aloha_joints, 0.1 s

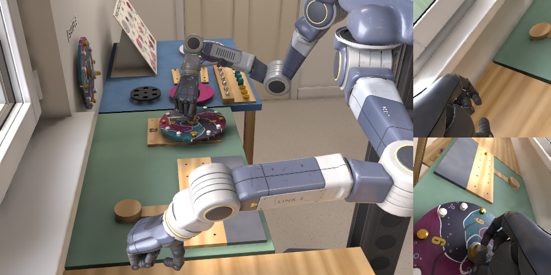R joints 39 33 -34 79 57 -101 -78, 472 -211 39, 1 1 -100, 12 99 1, 3, tips 18 34 105, 19 59 107, 6 45 63, -10 43 56, -22 42 51. L joints 87 78 -85 72 99 -61 -38, 477 513 141, -1 0 -100, -95 30 0, 12, tips 17 -28 106, 17 -66 108, 6 -43 74, -10 -40 66, -21 -39 59. Torso joints 595. Base. Camera 358 1080 760, 4 -85 -52, -100 -5 -1
[1.512, 1.356, -1.481, 1.263, 1.722, -1.061, -0.666, 0.13, 0.017, -0.028, 0.106, 0.017, -0.066, 0.108, 0.006, -0.043, 0.074, -0.010, -0.040, 0.066, -0.021, -0.039, 0.059, 0.686, 0.569, -0.594, 1.384, 0.986, -1.764, -1.366, 0.03, 0.018, 0.034, 0.105, 0.019, 0.059, 0.107, 0.006, 0.045, 0.063, -0.010, 0.043, 0.056, -0.022, 0.042, 0.051, 0.595, 0.000, 0.000, 0.000]

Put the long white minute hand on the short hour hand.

[1.514, 1.356, -1.480, 1.264, 1.722, -1.061, -0.666, 0.13, 0.017, -0.028, 0.106, 0.017, -0.066, 0.107, 0.006, -0.043, 0.074, -0.010, -0.040, 0.066, -0.021, -0.039, 0.059, 0.685, 0.567, -0.597, 1.387, 0.982, -1.764, -1.362, 0.04, 0.018, 0.032, 0.104, 0.019, 0.060, 0.106, 0.006, 0.045, 0.063, -0.010, 0.043, 0.055, -0.022, 0.042, 0.051, 0.595, 0.000, 0.000, 0.000]
